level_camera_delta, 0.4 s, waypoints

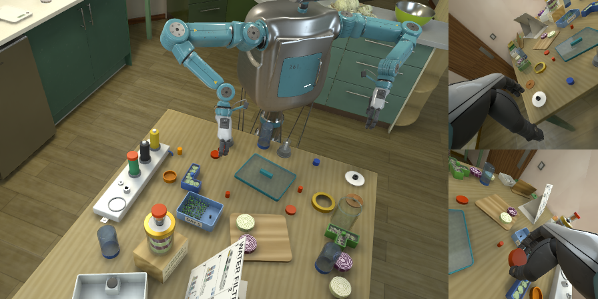R 88 970 1012, 0 100 0, -4 0 -100, 36, tips 15 17 124, 21 68 125, 4 68 125. L 706 912 1200, 0 100 0, 25 0 97, 88, tips 15 5 124, 21 -99 126, 4 -98 125. Base. Camera 1146, 6 69 72, 100 -9 0

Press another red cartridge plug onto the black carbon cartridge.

R354477516499523500485t502520496i499488496m501493498 L500500500500500500499t500499500i500500500m500500500 B500500500
